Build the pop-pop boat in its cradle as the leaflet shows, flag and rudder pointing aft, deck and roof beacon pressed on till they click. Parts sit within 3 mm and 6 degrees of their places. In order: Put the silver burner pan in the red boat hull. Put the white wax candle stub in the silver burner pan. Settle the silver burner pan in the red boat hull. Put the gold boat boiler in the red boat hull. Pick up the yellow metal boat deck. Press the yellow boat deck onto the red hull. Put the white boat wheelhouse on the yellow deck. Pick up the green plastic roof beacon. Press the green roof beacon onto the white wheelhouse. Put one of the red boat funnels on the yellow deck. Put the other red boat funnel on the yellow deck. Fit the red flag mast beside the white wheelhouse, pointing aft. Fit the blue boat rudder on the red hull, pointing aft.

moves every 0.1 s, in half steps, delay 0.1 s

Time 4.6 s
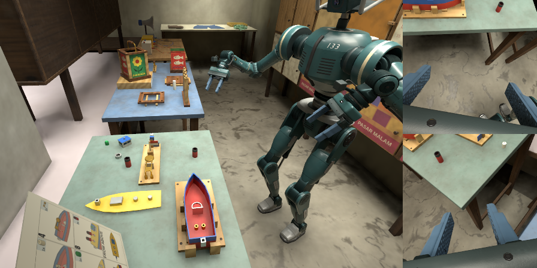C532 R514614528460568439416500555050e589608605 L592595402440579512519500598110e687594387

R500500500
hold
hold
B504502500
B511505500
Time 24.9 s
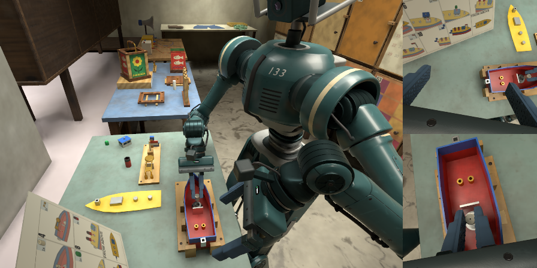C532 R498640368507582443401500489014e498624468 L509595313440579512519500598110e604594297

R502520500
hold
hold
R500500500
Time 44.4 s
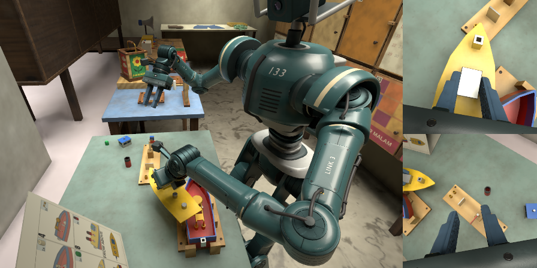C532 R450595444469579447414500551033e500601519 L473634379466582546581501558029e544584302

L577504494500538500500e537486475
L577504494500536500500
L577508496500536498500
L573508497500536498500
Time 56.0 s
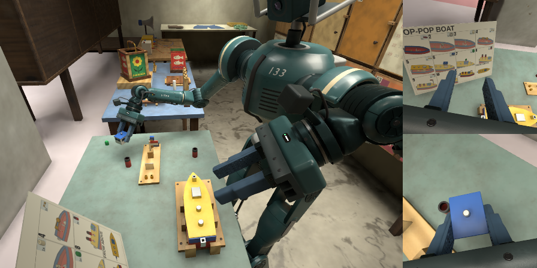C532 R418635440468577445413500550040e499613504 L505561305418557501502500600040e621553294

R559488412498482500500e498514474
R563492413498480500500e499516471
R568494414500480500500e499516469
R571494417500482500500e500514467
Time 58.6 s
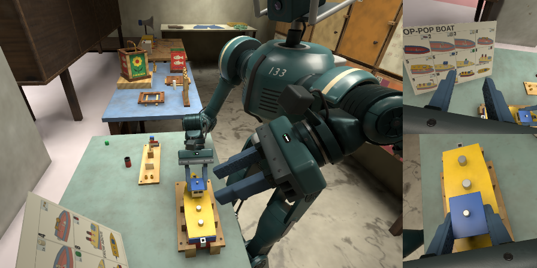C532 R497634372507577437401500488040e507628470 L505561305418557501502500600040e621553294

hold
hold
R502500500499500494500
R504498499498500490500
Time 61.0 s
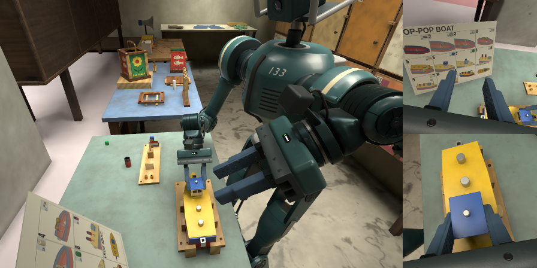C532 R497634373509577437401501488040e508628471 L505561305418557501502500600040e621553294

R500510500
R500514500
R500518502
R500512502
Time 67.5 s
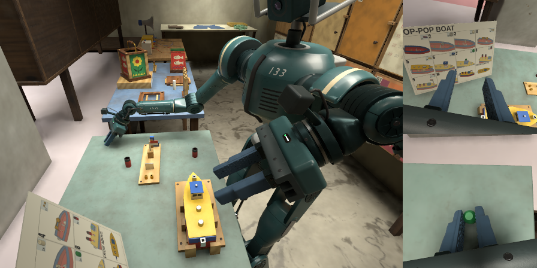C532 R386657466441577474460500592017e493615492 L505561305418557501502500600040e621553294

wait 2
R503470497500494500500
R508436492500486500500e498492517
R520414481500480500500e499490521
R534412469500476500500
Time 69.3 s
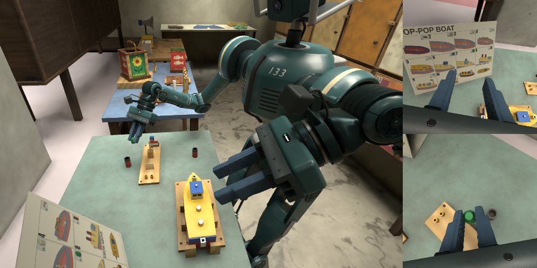C532 R436624423468577445413499549017e501618499 L505561305418557501502500600040e621553294

R584498428500476500500
R584498430500474500500
R586498430498474499500e504516466
R586498430498474499500e505518460
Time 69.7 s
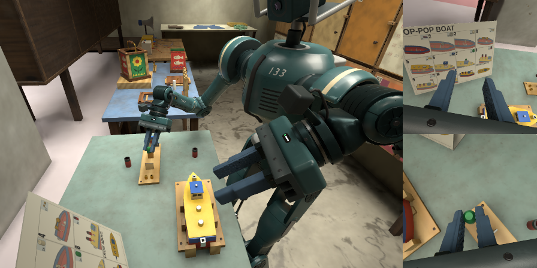C532 R455624407479577440405499531017e502620494 L505561305418557501502500600040e621553294

R584498430500474500500e502516456
R584500430500474500500e499514453
R584502432500476500500e500512451
R586502432500476500500e502512448
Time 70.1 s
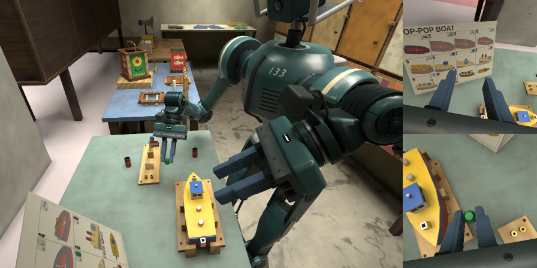C532 R474624392492577437401500512017e502624485 L505561305418557501502500600040e621553294

R584502432500474500500e503510444
R583506433500474500500e505510443
R572508441500478500500e509508453
R555508456500484500500
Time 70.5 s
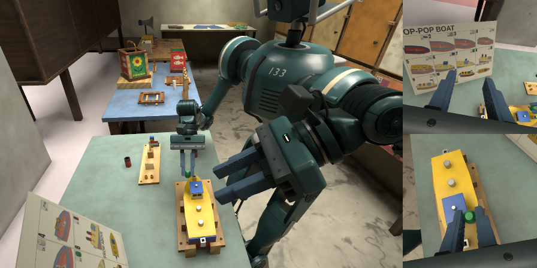C532 R492625377503577436400499494017e503626473 L505561305418557501502500600040e621553294

R531506476500490498500
hold
hold
hold
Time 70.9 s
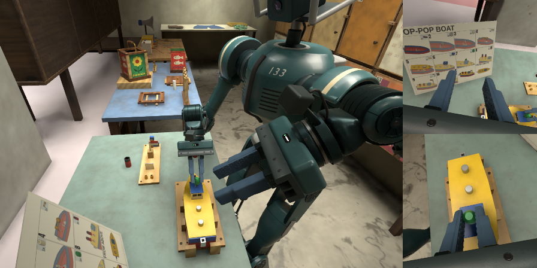C532 R497626372508577437401500488017e504627468 L505561305418557501502500600040e621553294

hold
R498504500
R498510500
hold
hold
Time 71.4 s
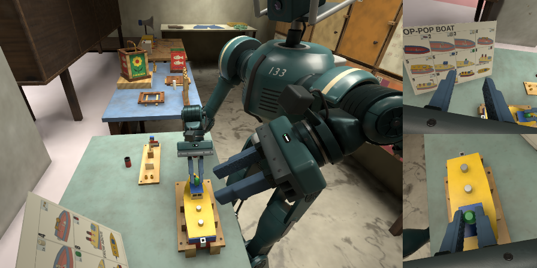C532 R497627372508577437401500488017e504627468 L505561305418557501502500600040e621553294

hold
R500502500
R498504500
R498508500
R500510500
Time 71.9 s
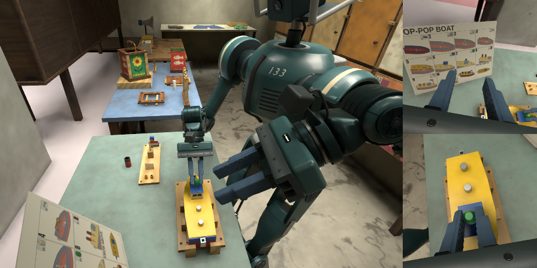C532 R497628372508577437401500488017e505627469 L505561305418557501502500600040e621553294

R500514500
R500516500
R500512500
hold
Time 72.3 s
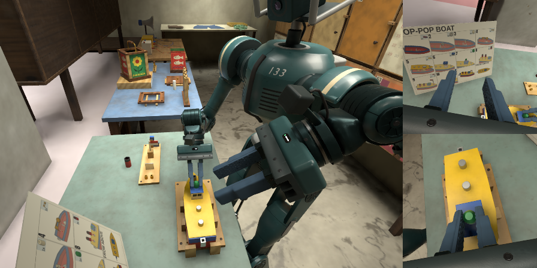C532 R497630372508577436401500488017e506627470 L505561305418557501502500600040e621553294

hold
R502512500
R502516500
R500518500
R500516500
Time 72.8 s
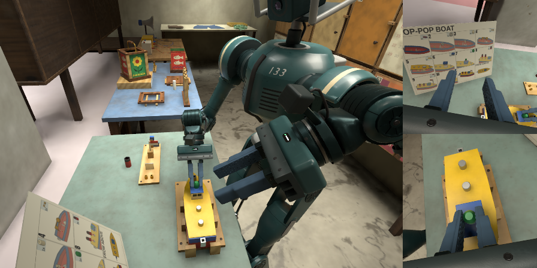C532 R497630372507576435401499488017e506627471 L505561305418557501502500600040e621553294

R500508500
R500502500
R500496500
R500492500
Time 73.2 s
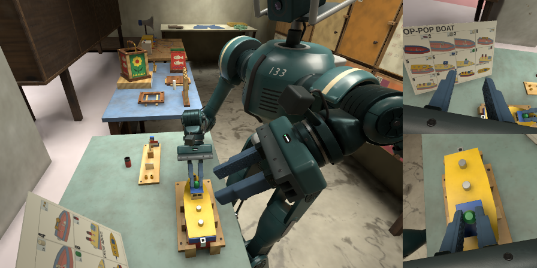C532 R497630372508577436401500488017e506627470 L505561305418557501502500600040e621553294

R502490500
R502490500
hold
hold
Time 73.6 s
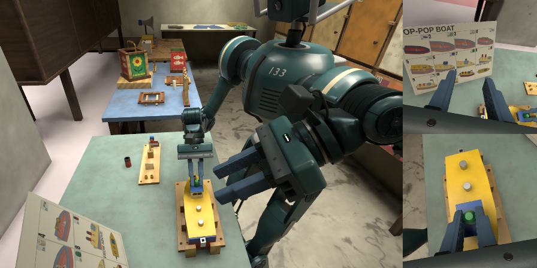C532 R497629373508577437401500488017e505627469 L505561305418557501502500600040e621553294

hold
R498506500
R498512500
R500512500
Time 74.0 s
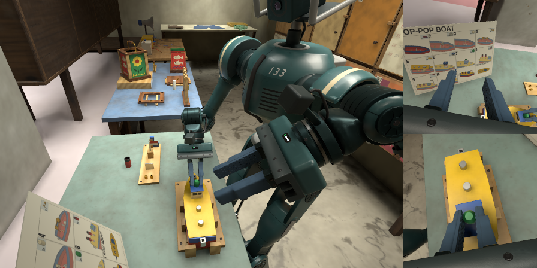C532 R497629373508577437401500488017e505627470 L505561305418557501502500600040e621553294

R502506500500500500511
hold
R500502500
hold
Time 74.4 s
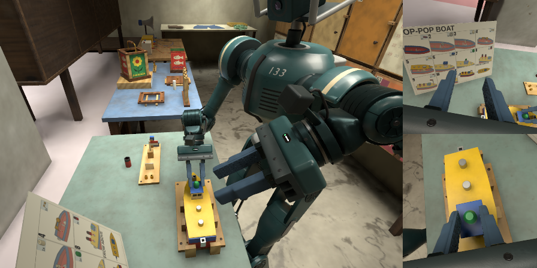C532 R497630372508577437401500488028e505627470 L505561305418557501502500600040e621553294

R500500500
R500488500
R500474500
R500468498e494498483
R500472500e496498483
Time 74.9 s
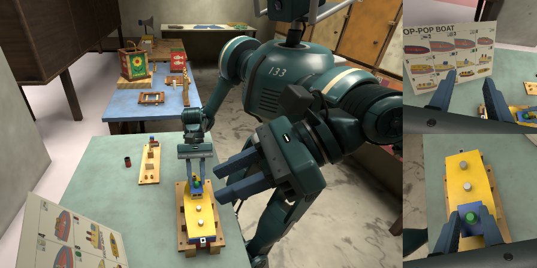C532 R497628373508577437401500488028e504627469 L505561305418557501502500600040e621553294

R500484500
hold
hold
hold
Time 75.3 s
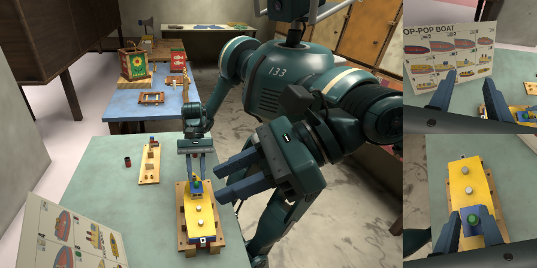C532 R497624372508577437401500488028e503626467 L505561305418557501502500600040e621553294

R470494520500508502518
R440490541502516501500
R421490556504520499500
R412494562506522499500e484488543
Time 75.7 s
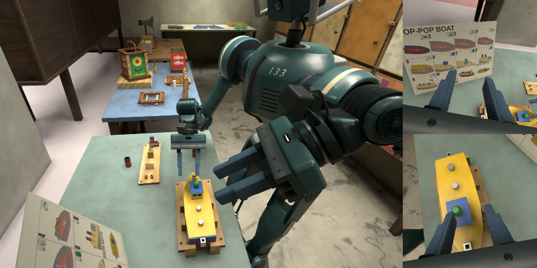C532 R489623378503578437400500495046e502625470 L505561305418557501502500600040e621553294

R409498565506524501500e488488542 Le495506497
R411502565506524501500e488488544
R411502565506524501500e488486542
R409502565504522499500e487484538
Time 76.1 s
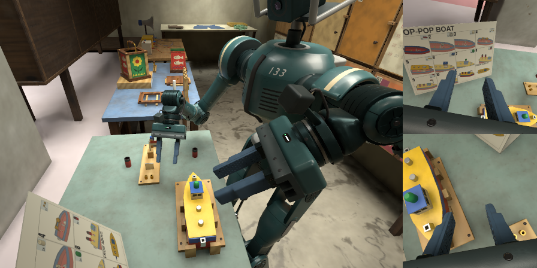C532 R469622393492580441401500513046e498622480 L505561305418557501502500600040e620554294

R411504565504522499500e488484536
R411508567506524499500e489484531
R411510567506524499500e490484527
R411512565506524499500e489484523
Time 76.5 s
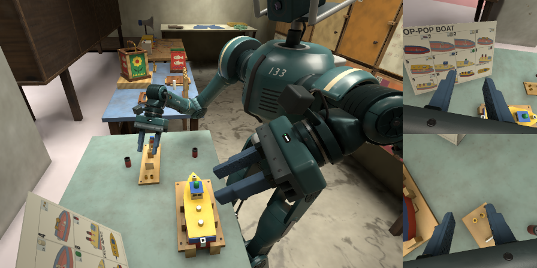C532 R449624408483583446405500530046e496619488 L505561305418557501502500600040e620554294

R413518564506524499500e489484521
R415526564506524499500e492488518
R422544560506524499500e499494513
R434560549504522499500e506502507
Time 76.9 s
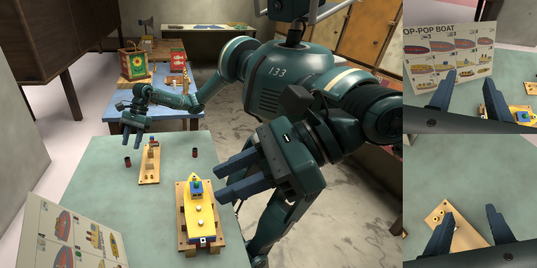C532 R430628422475585453412500547046e493615492 L505561305418557501502500600040e620554294

R457568533504520499500e513510501
R476564518504516499500
R491540506502510501500
hold
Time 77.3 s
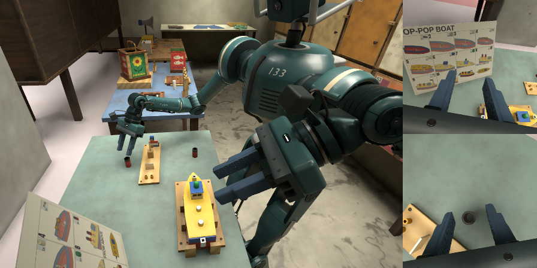C532 R421642428471586459419500558046e495617493 L505561305418557501502500600040e620554294

hold
hold
R507518496501498498494
R513534493
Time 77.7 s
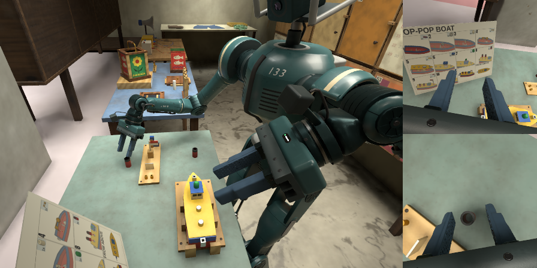C532 R421643428470586459419500559046e496617493 L505561305418557501502500600040e620554294

R511538493
R503534497
R502528500
R502522500
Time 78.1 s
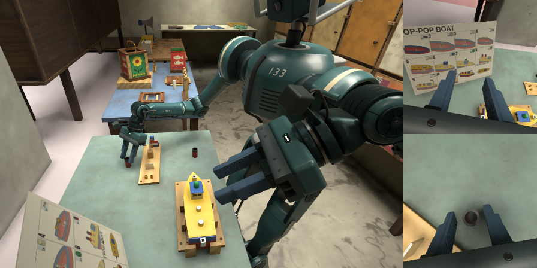C532 R423651427471587460419500559040e498619492 L505561305418557501502500600040e620554294

R500514500
R500508500
R500504500
hold
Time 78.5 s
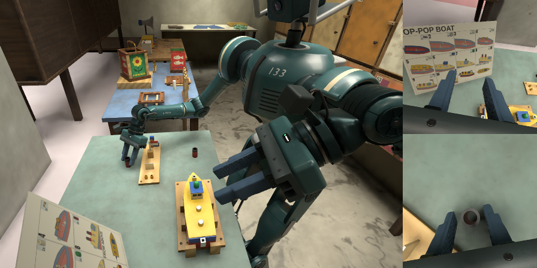C532 R423653427471587460419500559040e499619492 L505561305418557501502500600040e620554294

hold
R500500500500500500460
hold
hold
hold
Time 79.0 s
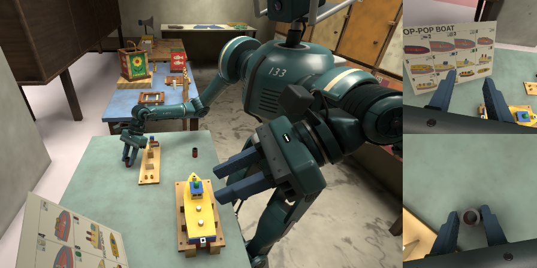C532 R423654427471587460419500559028e499619492 L505561305418557501502500600040e620554294

hold
hold
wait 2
R501468494500496500500
R500436484500490500500e477488491
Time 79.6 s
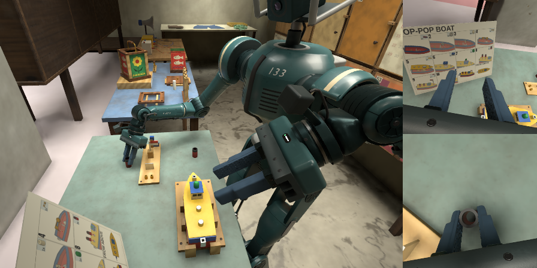C532 R423654427471587460419500559023e499619492 L505561305418557501502500600040e620554294

R504420464500486500500
R511422442500482500500
R523436425500480500500
R535452413500482498500
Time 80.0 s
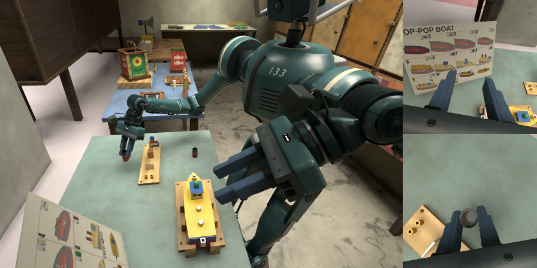C532 R424638419475587457413500550023e492616488 L505561305418557501502500600040e620554294

R544466409500482500500e482500443
R552476409500480500500e490504441
R559484414500480500500e495504446
R566488416500482500500
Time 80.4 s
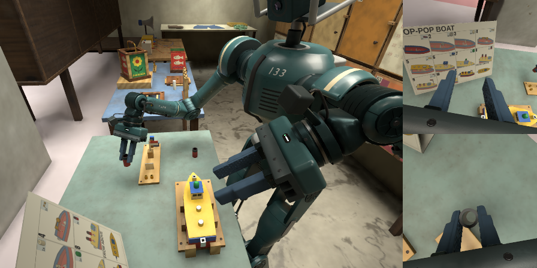C532 R434630400482587454407500537023e487615476 L505561305418557501502500600040e620554294

R571490419498482500500
R574492423498480500500
R577494426500480500500e511506450
R582496431500482500500e514508449
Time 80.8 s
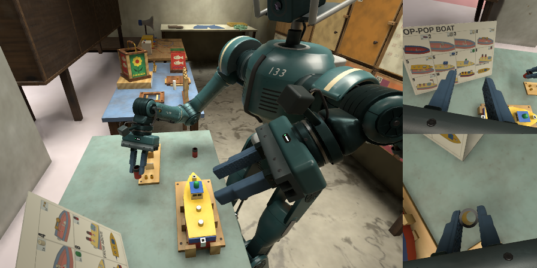C532 R449628382488587451403500523023e488616466 L505561305418557501502500600040e620554294

R587498436500482498500
R588498440500480498500e501496469
R592500445500480500500e499494471
R595502450498482500500
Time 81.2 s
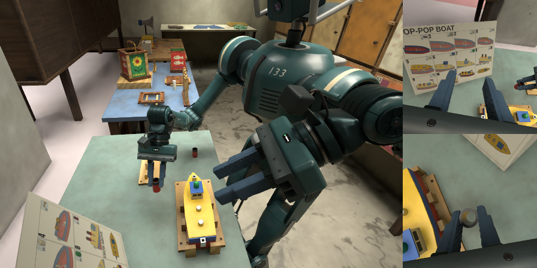C532 R468627367496587450400500508023e490617456 L505561305418557501502500600040e620554294

R599502460498482500500
R599506468500482500500e515504476
R586508481500484500500e503498487
R569510489500486498500e503500495
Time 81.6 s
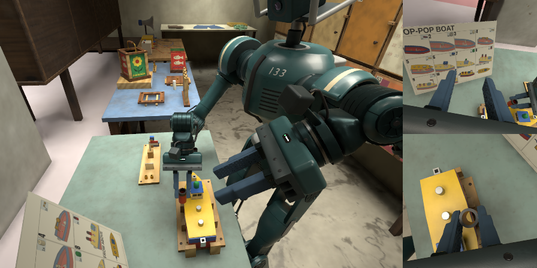C532 R490628358502587450400499495023e493618450 L505561305418557501502500600040e620554294

R538506497500492498500e505504497
R512502499
hold
hold
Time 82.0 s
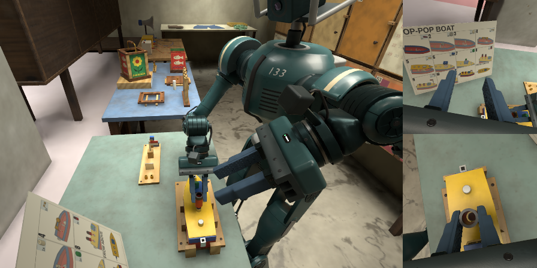C532 R499629356506586450401500488023e493618449 L505561305418557501502500600040e620554294

R500506500
R502514500
R500516500
R500512500
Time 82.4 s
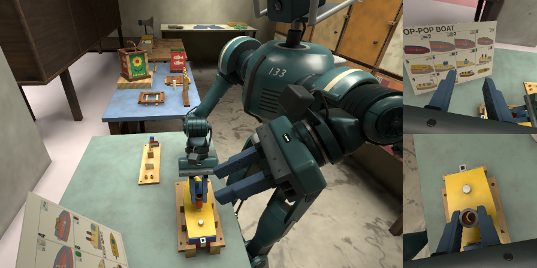C532 R499630356506586450401500488023e494619450 L505561305418557501502500600040e620554294

R500510500
R500512500
R500516502
R500526502
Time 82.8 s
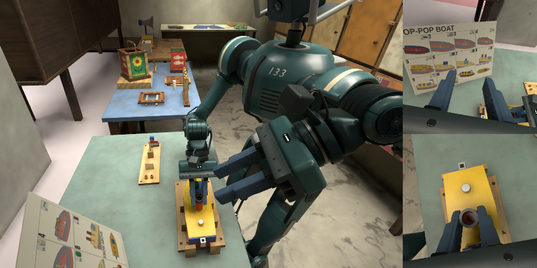C532 R499632356506586450401500488023e494619450 L505561305418557501502500600040e620554294

R500516498
hold
hold
hold
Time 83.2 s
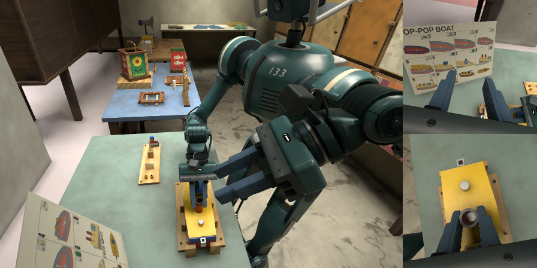C532 R499635356506586450401500488023e495620452 L505561305418557501502500600040e620554294

R500502500
R500502500500500500510
hold
hold
hold
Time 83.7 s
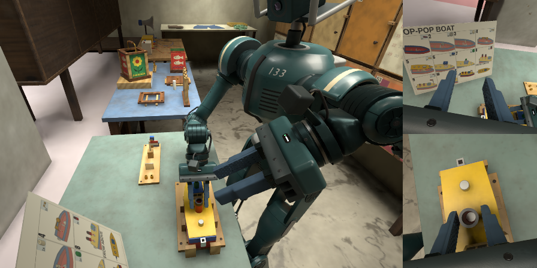C532 R499636356506586450401500488033e495620452 L505561305418557501502500600040e620554294

R500496500
R500482500
R500466500
R500462498
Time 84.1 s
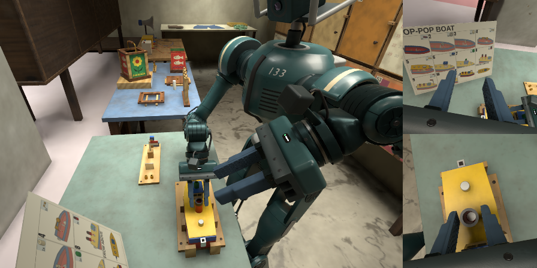C532 R499633356506586450401500488033e494619451 L505561305418557501502500600040e620554294

R500466498
R498480500
hold
hold
